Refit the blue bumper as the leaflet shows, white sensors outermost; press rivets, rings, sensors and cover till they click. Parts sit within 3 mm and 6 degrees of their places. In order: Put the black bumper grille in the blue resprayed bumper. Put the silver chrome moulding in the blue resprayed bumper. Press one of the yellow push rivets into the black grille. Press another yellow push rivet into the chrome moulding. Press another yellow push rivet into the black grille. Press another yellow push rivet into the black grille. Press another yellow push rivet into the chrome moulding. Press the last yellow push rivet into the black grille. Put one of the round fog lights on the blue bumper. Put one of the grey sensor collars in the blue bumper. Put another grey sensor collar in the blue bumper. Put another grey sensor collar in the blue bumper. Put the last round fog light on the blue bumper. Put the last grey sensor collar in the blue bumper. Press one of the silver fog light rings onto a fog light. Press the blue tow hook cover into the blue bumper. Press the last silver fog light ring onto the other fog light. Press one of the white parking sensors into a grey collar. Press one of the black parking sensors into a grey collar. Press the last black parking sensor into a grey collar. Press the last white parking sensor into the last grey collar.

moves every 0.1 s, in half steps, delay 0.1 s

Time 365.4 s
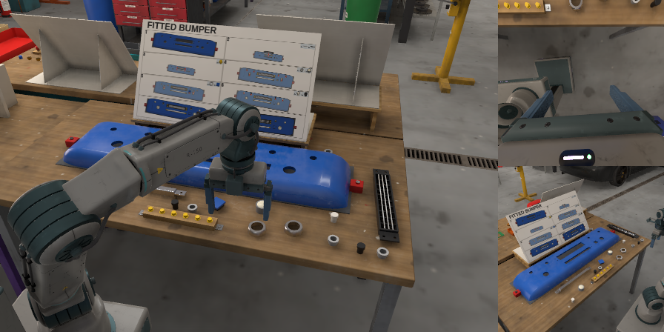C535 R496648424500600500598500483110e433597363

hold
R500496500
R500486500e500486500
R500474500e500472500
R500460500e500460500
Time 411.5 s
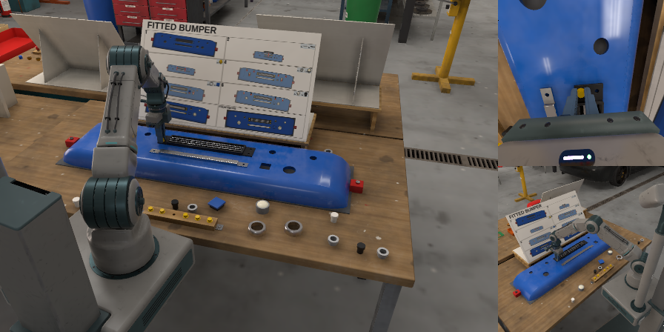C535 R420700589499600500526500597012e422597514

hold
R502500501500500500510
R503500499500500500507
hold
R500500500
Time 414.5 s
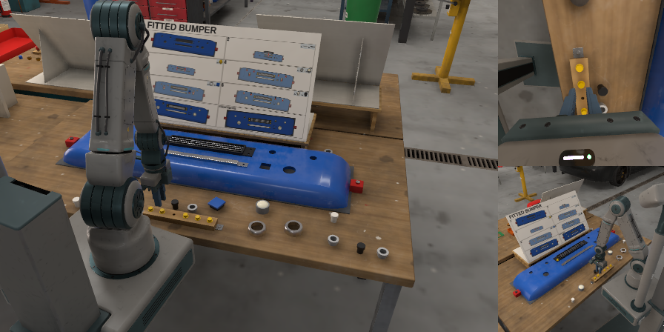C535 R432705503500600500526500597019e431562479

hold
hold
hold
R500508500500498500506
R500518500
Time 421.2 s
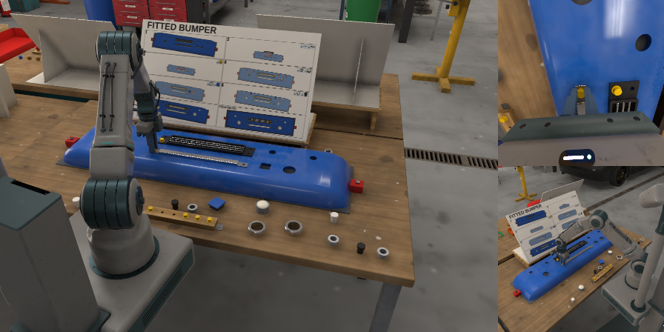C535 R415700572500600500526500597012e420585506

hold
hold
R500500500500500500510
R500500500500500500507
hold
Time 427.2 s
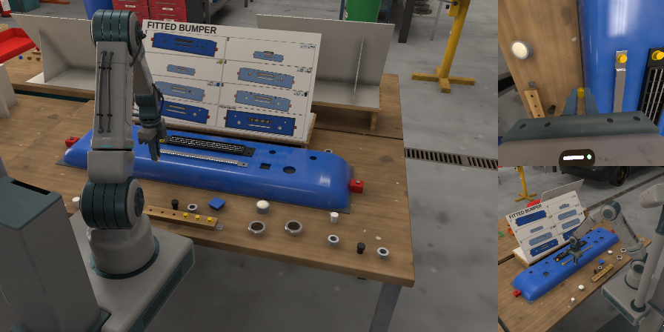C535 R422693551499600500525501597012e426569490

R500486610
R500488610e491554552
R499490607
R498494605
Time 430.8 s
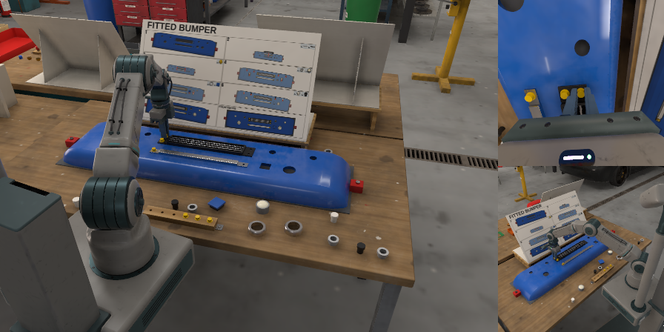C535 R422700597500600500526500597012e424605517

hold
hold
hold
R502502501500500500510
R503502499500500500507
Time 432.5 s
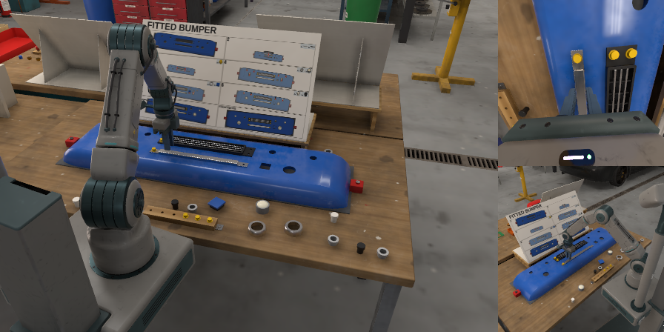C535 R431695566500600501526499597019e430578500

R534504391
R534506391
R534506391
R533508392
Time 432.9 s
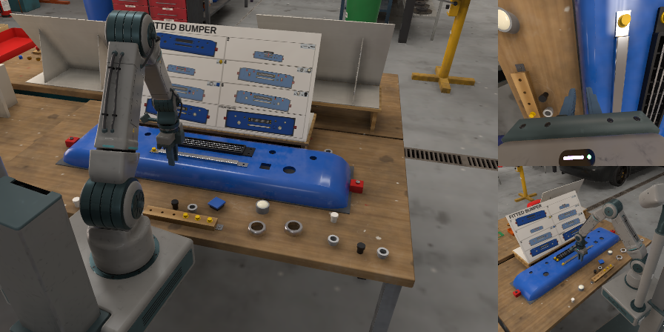C535 R438696543500600501526500597019e434569489

R533508392
R533512392
R533512392
R530514402
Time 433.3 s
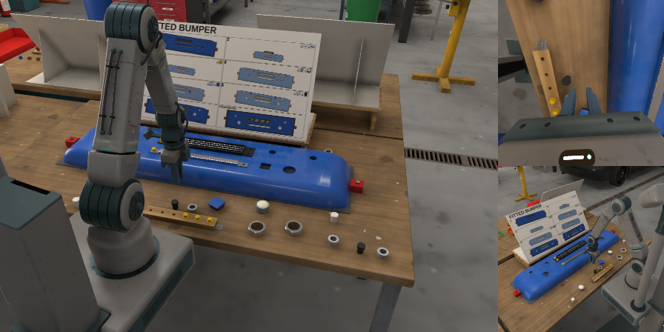C535 R445698520500600500526500597019e438562479

R526514414
R520518431
R516520447
R511522469
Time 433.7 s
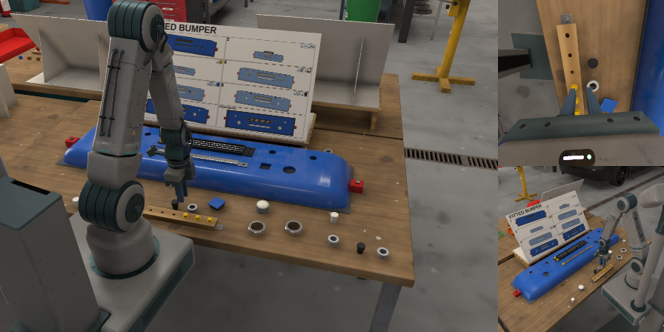C535 R450702502500600500525500597019e443560474

R505518487
R501512498
hold
R500502500
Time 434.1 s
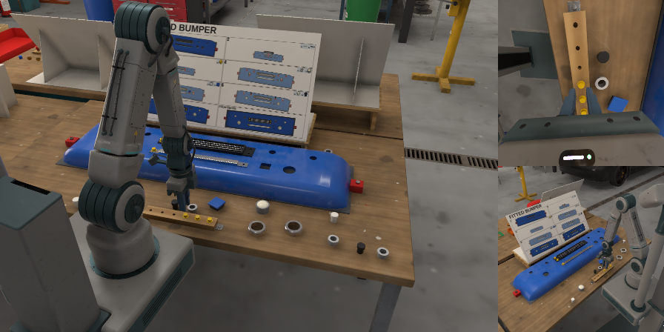C535 R452705498500600500526500597019e445562476

hold
hold
R500508500500500500506
R500518500
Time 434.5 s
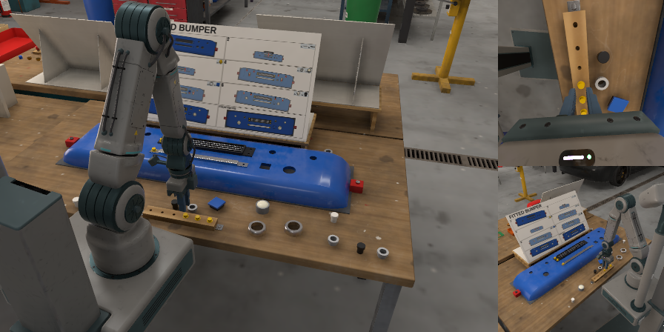C535 R452706498500600500526500597019e445562476

R499530502
R499536502
R500532500
R502522501
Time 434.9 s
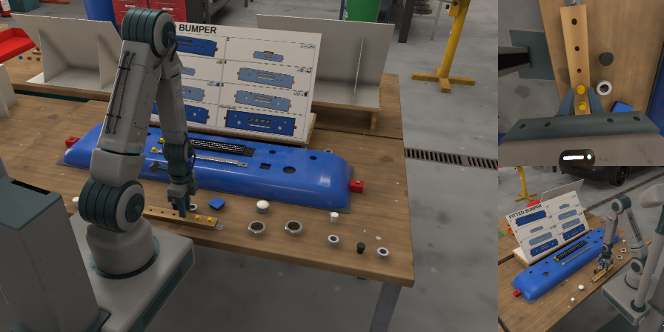C535 R451712498500600500525500597025e446566482

R500510500
hold
hold
hold
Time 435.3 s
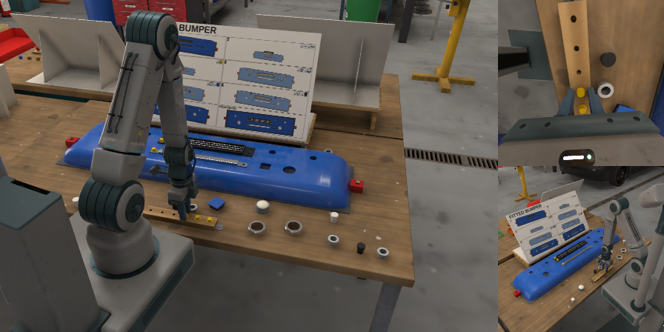C535 R451714498500600500526500597025e447569486

R500500500500500500474
hold
hold
hold
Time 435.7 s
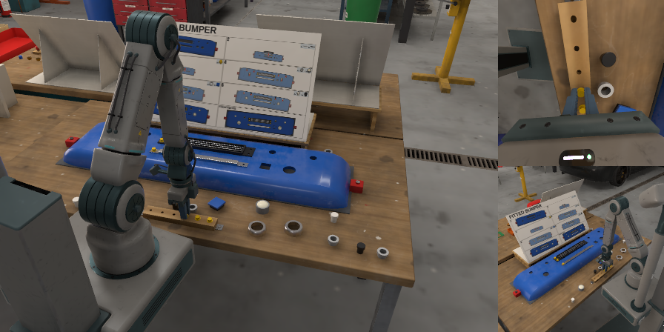C535 R451714498500600500526500597012e447569486

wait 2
R500488500
R502474501
R507460508
R516456521
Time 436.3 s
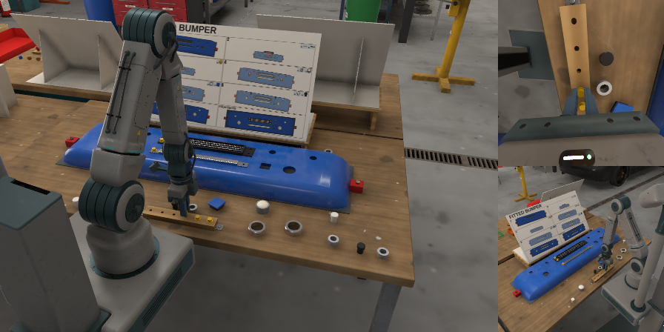C535 R452712498500600500526500597012e446567483

R533456544e503480467
R548460566e512492484
R558464581e521504496
R564470587e524512507
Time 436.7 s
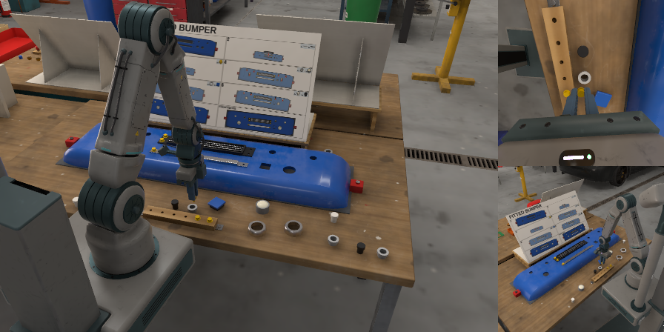C535 R458702506500600500526500597012e447562476

R566472590e523518516
R565472592e524522523
R565474592e528526527
R565476592e528530532
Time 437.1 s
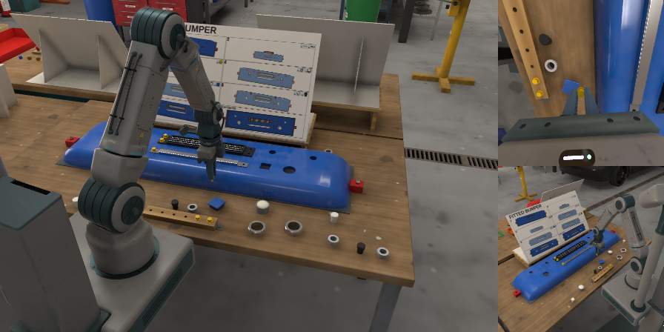C535 R473695527500600500526500597012e452566479

R567478593502500501500e529536535
R568482591
R568484591
R564488589
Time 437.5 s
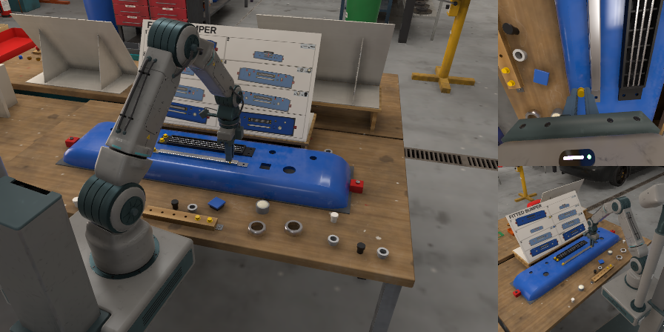C535 R487691546499600500526500597012e459573486

R558494584
R553502573
R540512555
R527522538
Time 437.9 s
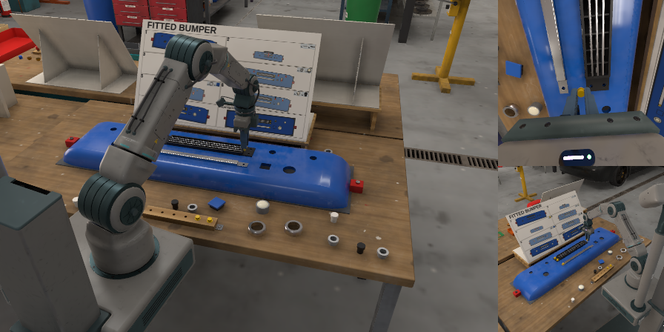C535 R498690562499600500526500597012e465585495

R514522520
R505518507
hold
R500504500
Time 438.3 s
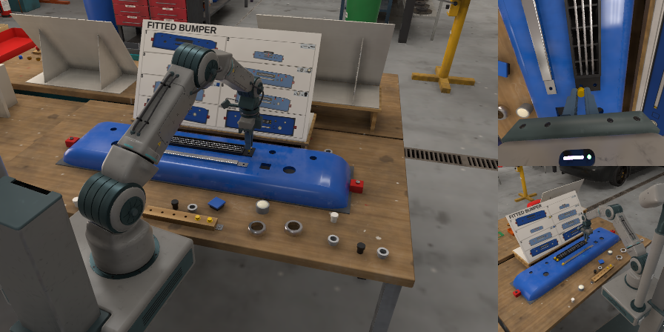C535 R502694567499600500526500597012e468592499

hold
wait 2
R499500497
R499504497
R498506499
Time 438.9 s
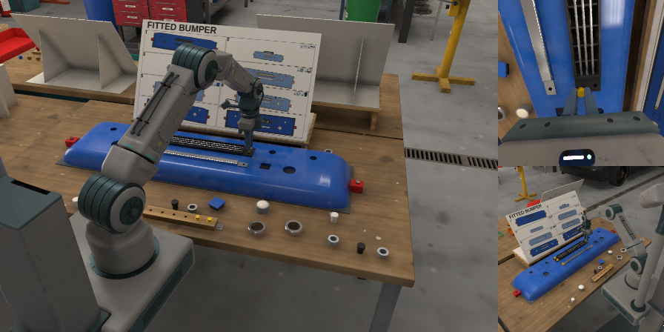C535 R502695567499600500526500597012e468592499

R498510499
R500510500499500497500
R500512500
R499512502
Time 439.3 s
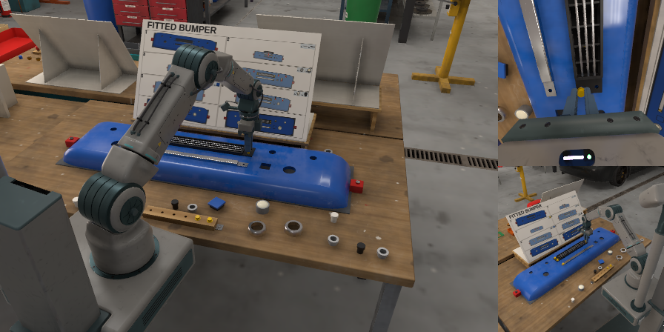C535 R502696566500600500526500597012e468593499

R500512500
R500512500
R501512498
R500512500
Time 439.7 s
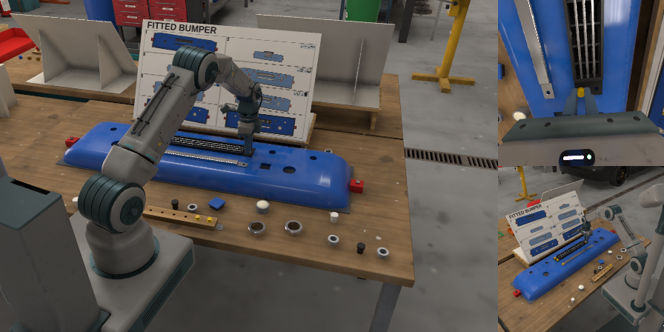C535 R502699567500600500526500597012e468594500

R500512500
R501514498
R501520498
R501524498
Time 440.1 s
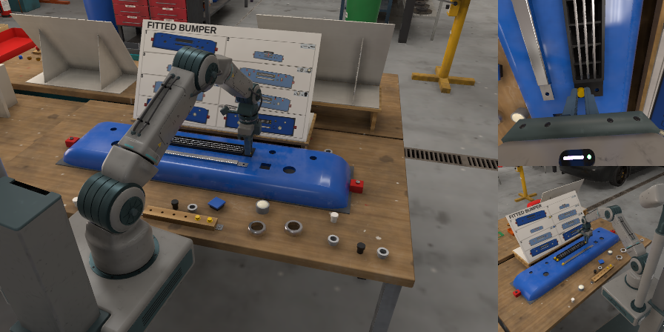C535 R502700567500600500526499597012e468595501

R501526498499500502500
R502502501500500500500
hold
hold
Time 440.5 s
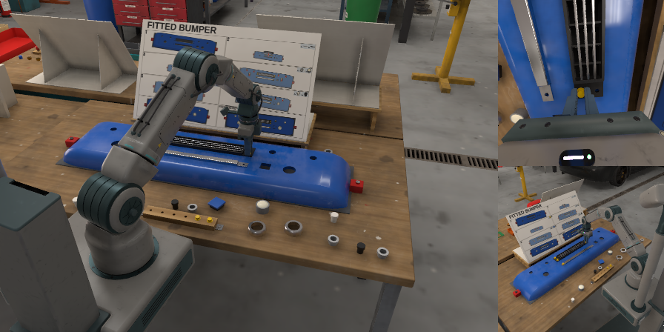C535 R502700567500600501526499597012e468595501

R502500501500500500500
hold
hold
R501500498500500500510
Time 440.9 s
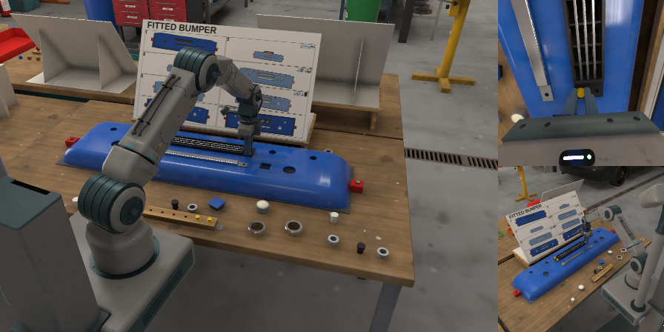C535 R502700567500600500526500597012e468595501

R501500498500500500507
hold
R500500500
hold
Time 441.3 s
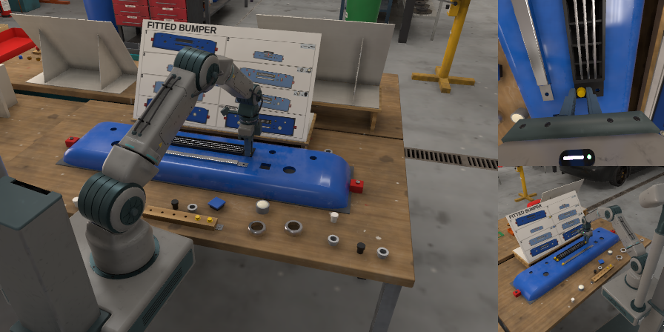C535 R502700567500600500526500597019e468595501

R500492500
R499480497
R488474480
R474478456
R460484432
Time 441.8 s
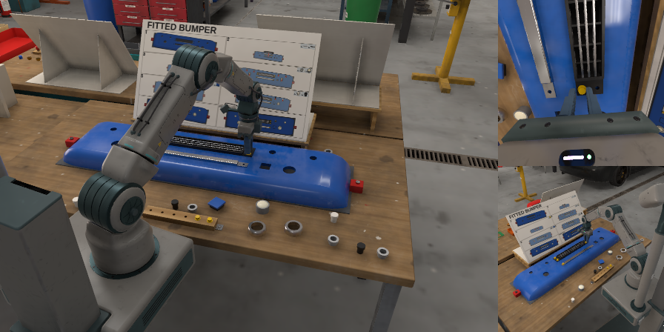C535 R501697565500600500526500597019e467592499

R451492412
R446498401
R443500397
R443502397
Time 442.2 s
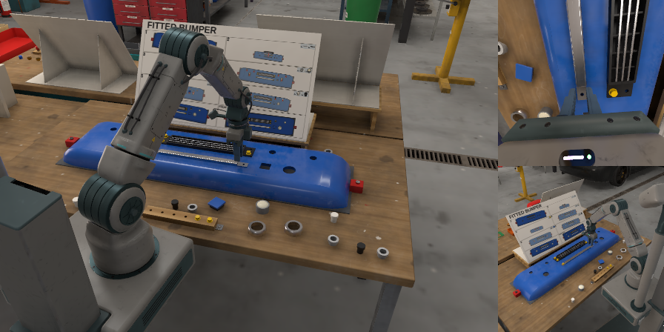C535 R491695548500600501526499597019e463578489

R442506399
R444508400
R444510400
R444510400
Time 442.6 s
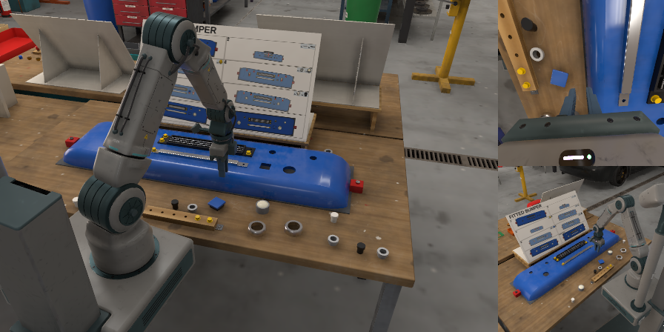C535 R479697527500600501526499597019e457568479

R444512400
R447516406
R453518416
R464520434499500502500
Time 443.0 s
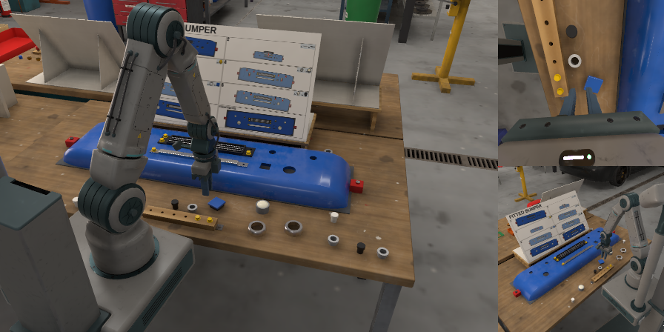C535 R468699506500600501526499597019e452562472

R473522450
R484522471
R494520490
R498514499
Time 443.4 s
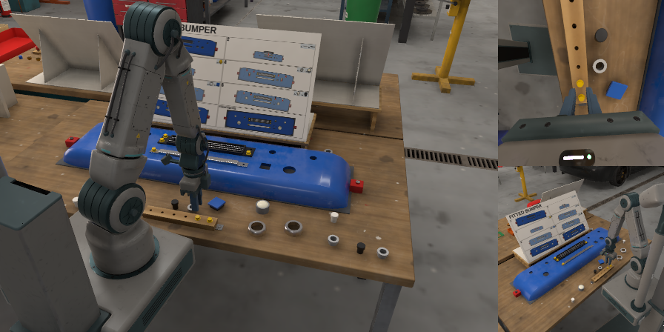C535 R461704495500600500526500597019e451561472

hold
hold
hold
R502500501
hold
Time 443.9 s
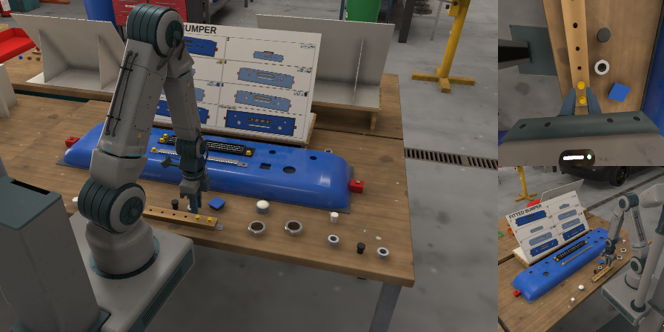C535 R461706495500600500526500597019e452562473

hold
R500508500500500500507
R500518500
R500530500
R500538500
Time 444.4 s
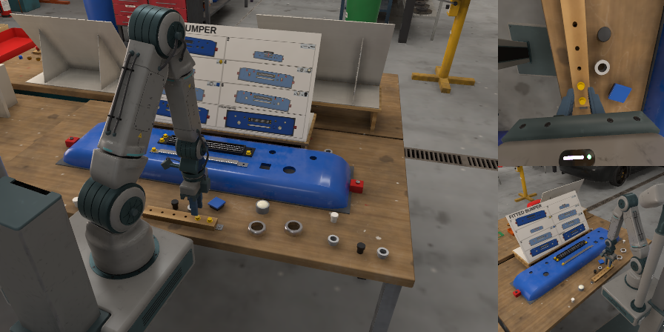C535 R461707495500600500526500597026e453564475

R500532500
R500522500
R500510500
hold
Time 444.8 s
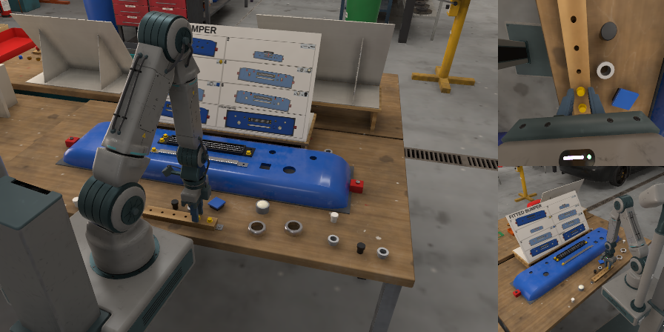C535 R461713495499600500526500597026e455569482

hold
hold
R500500500500498500474
hold
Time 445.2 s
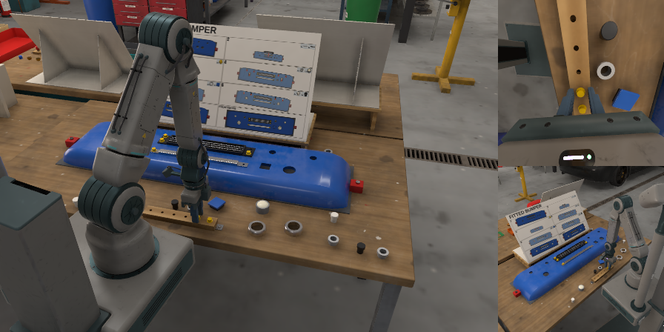C535 R461714495500600500526500597021e455569482

hold
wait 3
R500488500
R500476500
R502460504
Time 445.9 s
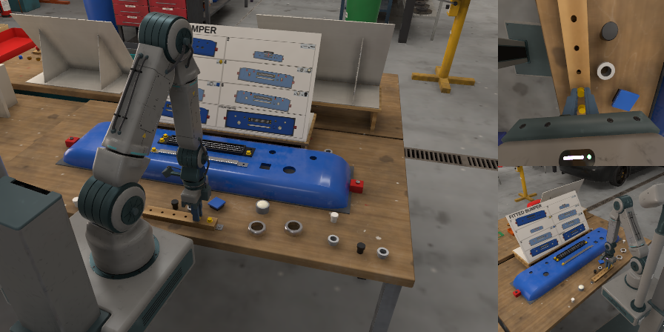C535 R461714495499600500525500597012e455568481

R509452512
R522450533e487474463
R537456557
R547464575
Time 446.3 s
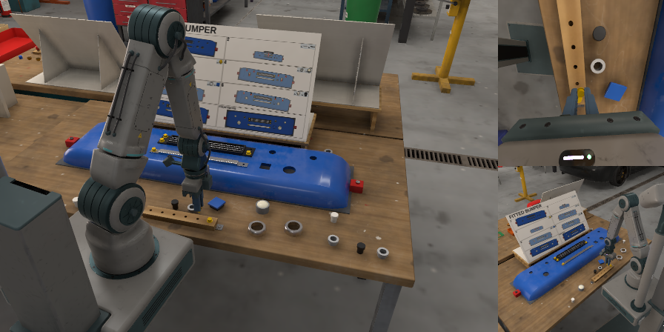C535 R464704498500600500525500597012e452562473

R554468583500502500500
R557474587
R557478587
R558480588
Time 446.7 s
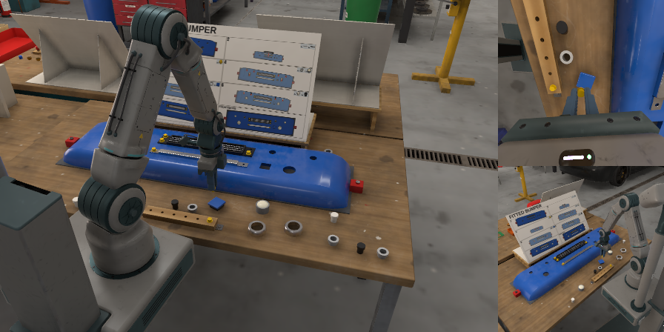C535 R474697515500600500526500597012e455564474

R557482590503500499500
R557486587
R556488584
R551492577
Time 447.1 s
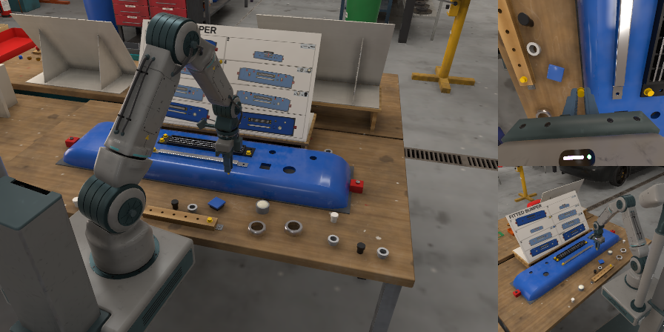C535 R486693534500600501526500597012e460570480

R543496566
R532502550
R523506536e506526526
R513510521e501518519
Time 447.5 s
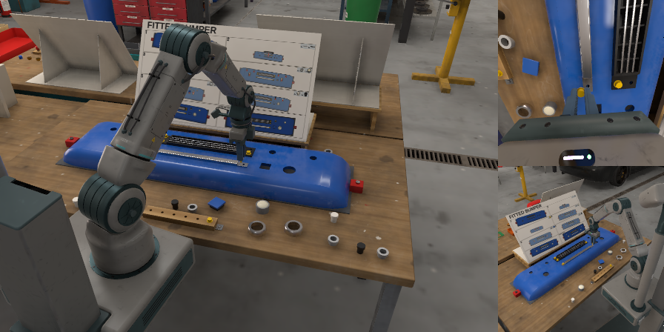C535 R496692547500600501526500597012e465578487

R505512507
R500510500
hold
hold
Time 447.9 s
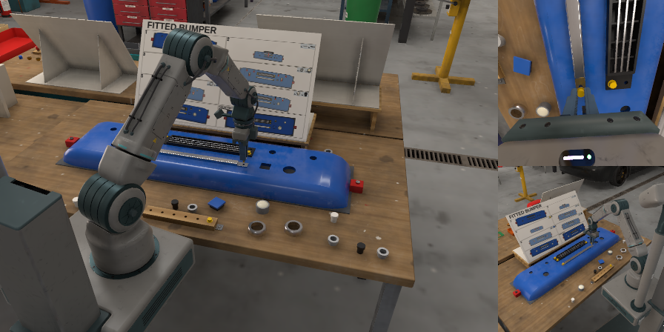C535 R497694550500600501526499597012e466580490

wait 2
R500502500
R497506501498500499500
R497508501
R500510500
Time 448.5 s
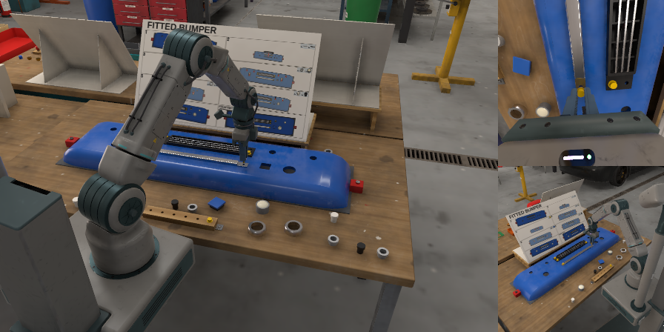C535 R497695550500600501526499597012e466581490

R501512498
R501512498
R500512500
R500512500
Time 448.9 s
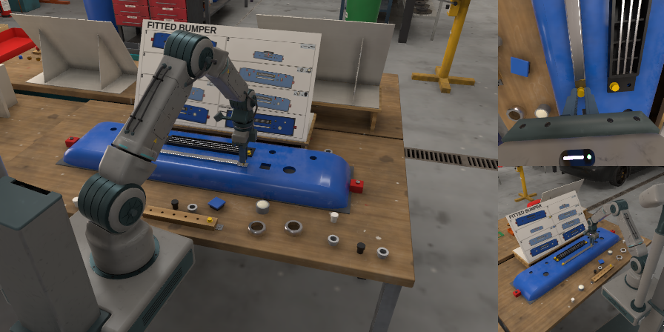C535 R497697550500600500526500597012e466582491

R500512500
R500512500
R500512500
R500512500
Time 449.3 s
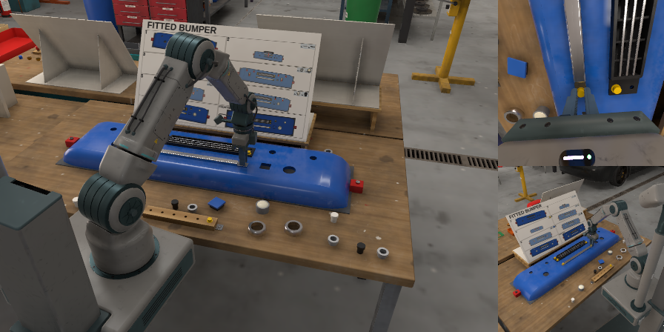C535 R497700550500600500526500597012e466583492

R500516500
R500522500
R500526500
R502502501
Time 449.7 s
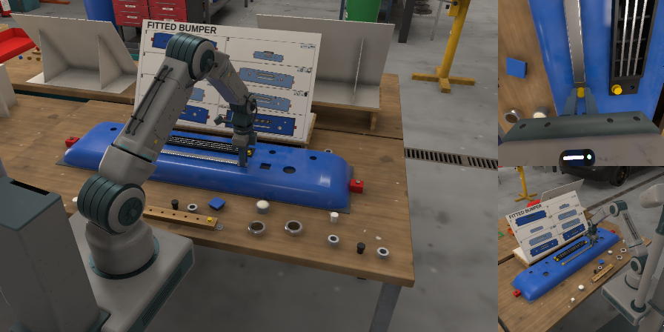C535 R497700550500600501526499597012e467584492

R500500500
hold
hold
hold
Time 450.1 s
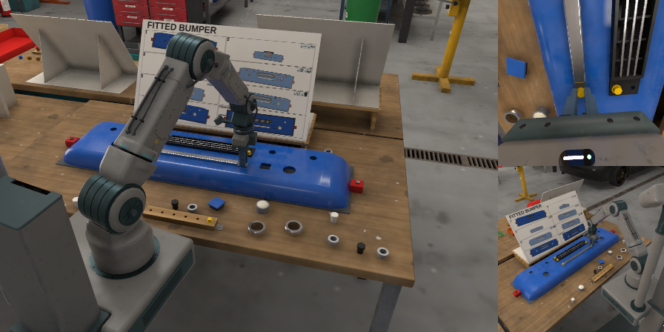C535 R497700550500600500526500597012e467583492

hold
R500500500500500500510
R500500500500500500507
hold
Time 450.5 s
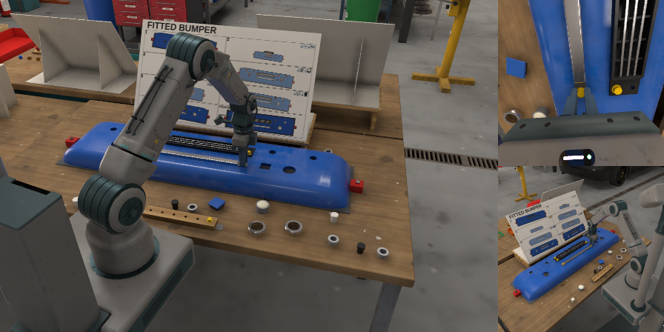C535 R497700550500600500526500597020e467583492

hold
hold
R500492500
R498482499
R490480481
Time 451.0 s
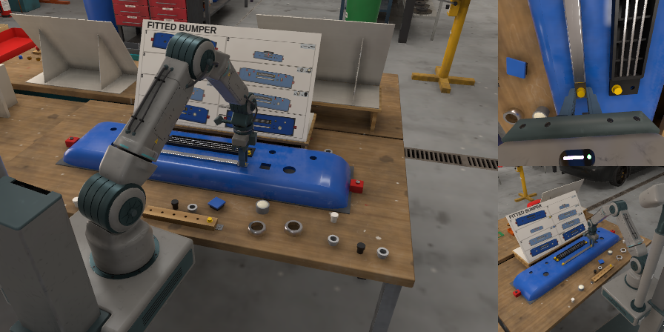C535 R497700550500600500526500597019e467583492

R481488460
R471496433
R463500415
R457504405
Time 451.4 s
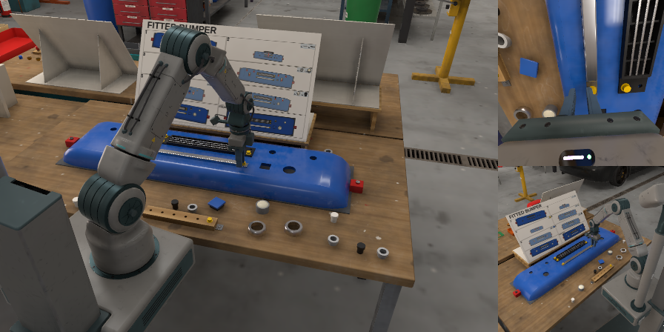C535 R494697543500600500526500597019e464577487

R455506401
R455508401499500502500
R455508401
R456510404
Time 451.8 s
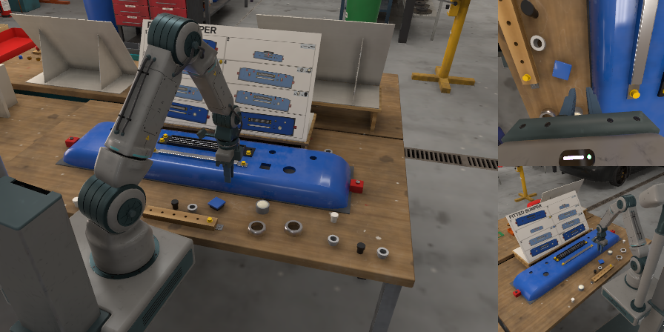C535 R484699522500600501526499597019e460568477

R457512405
R461512414
R467512424
R474514440
